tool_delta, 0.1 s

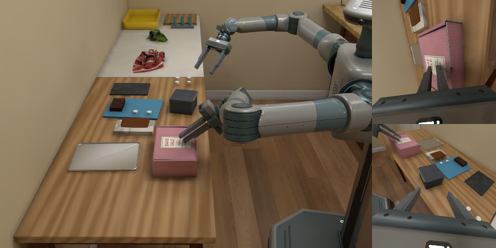R 88 738 1797, -53 67 -53, -71 0 71, 90. L -11 790 1244, -79 62 -1, 62 79 1, 14. Base. Camera 1708, 0 51 86, 100 1 0

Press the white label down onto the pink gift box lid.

R500500500 L500507504500500500500 B500500500
